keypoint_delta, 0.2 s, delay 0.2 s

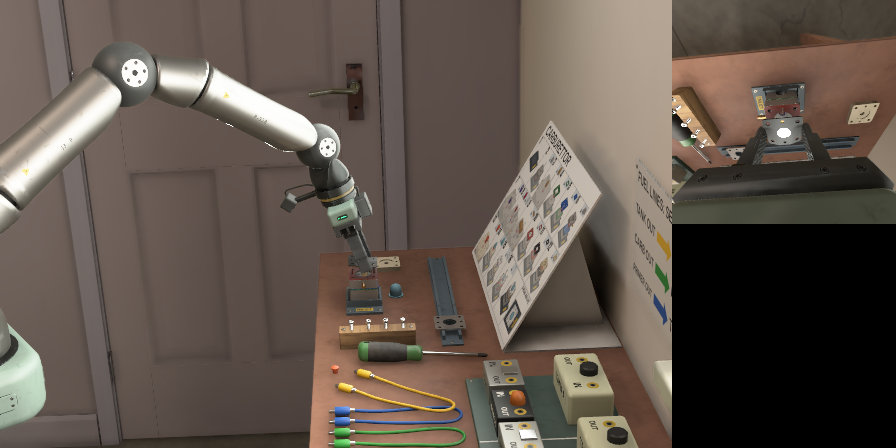R 12 760 1833, 32 95 0, 1 0 100, 49. Base. Camera 845, -2 35 94, 100 5 0

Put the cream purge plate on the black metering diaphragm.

R500512500 B500500500
